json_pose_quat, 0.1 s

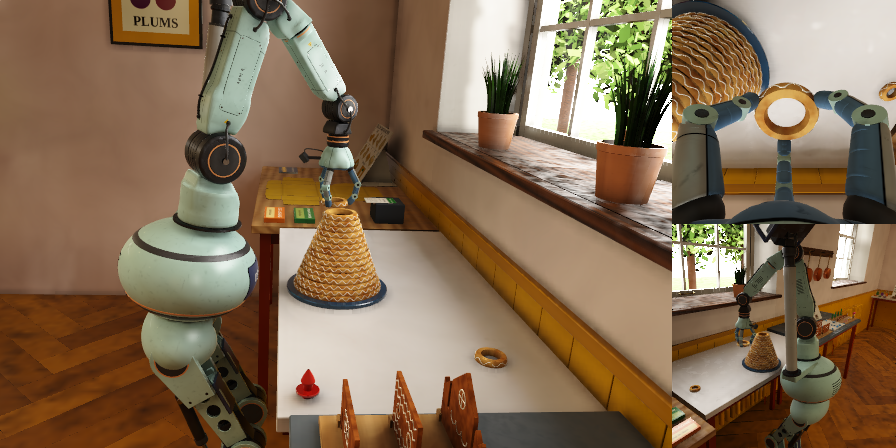R 286 151 999, 0 0 -100, 50 87 0, 66, tips 0 -38 147, 37 23 146, -36 21 146. Base. Camera 134 -1335 1359, 10 96 -28, 99 -9 5
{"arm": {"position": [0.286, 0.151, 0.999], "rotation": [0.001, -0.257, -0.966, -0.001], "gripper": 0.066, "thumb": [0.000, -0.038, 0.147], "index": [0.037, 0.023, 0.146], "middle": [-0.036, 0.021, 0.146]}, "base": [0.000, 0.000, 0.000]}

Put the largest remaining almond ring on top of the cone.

{"arm": {"position": [0.287, 0.111, 1.034], "rotation": [0.002, -0.258, -0.966, 0.003], "gripper": 0.052, "thumb": [0.000, -0.024, 0.143], "index": [0.021, 0.012, 0.143], "middle": [-0.023, 0.013, 0.144]}}
